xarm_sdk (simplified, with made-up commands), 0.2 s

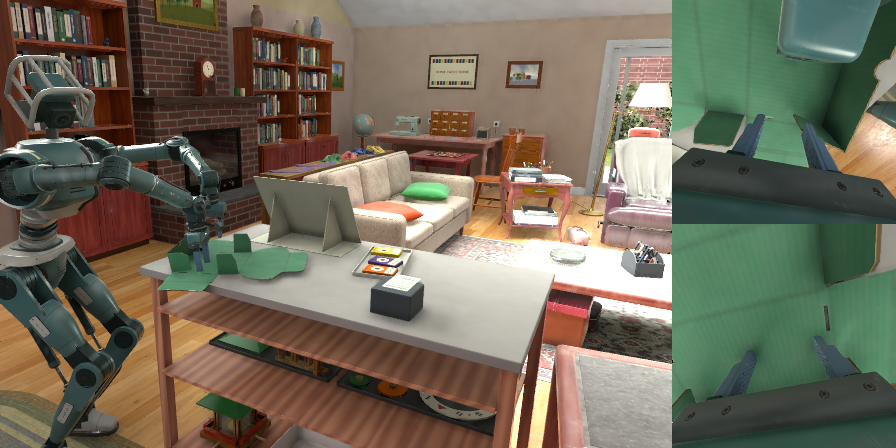R 529 -34 16, 10 0 -99, 2 -100 0, 80. L 522 104 81, 1 1 -100, -100 5 -1, 52. Base. Camera 1057 -1676 608, -4 97 -26, 100 5 2
right.set_servo_cartesian([528.5, -33.6, 15.5, -179.9, -6.0, 1.0])
right.set_gripper_position(619)
left.set_servo_cartesian([521.8, 103.5, 81.3, -179.6, 0.5, -93.1])
left.set_gripper_position(402)
base.move(0.0, 0.0, 0.0)

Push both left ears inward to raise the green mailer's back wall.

right.set_servo_cartesian([528.5, -34.3, -2.5, -179.7, -5.9, 1.0])
left.set_servo_cartesian([516.9, 100.5, 62.3, -180.2, 0.7, -91.7])
left.set_gripper_position(420)
base.move(0.1, 0.1, 0.0)
